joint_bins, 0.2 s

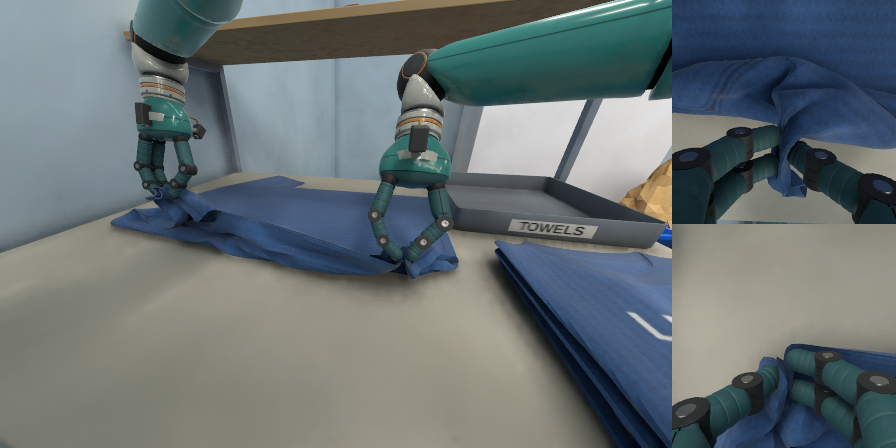R joints 95 24 -66 62 102 -104 -30, 451 -2 51, -52 1 -85, 2 100 1, 2, tips 0 -10 144, 12 10 145, -12 9 145. L joints 115 6 113 79 -105 -92 29, 492 407 88, -28 0 -96, -1 -100 0, 3, tips 0 10 143, 12 -10 145, -12 -10 145. Torso joints 423. Base. Head 14 26. Camera 191 23 207, 87 22 -43, 25 -97 0

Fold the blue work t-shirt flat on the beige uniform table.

129 124 128 117 127 126 121 0 128 128 128 128 128 128 128 128 128 123 134 127 108 129 125 141 0 128 128 128 128 128 128 128 128 128 128 128 128 128 128 128
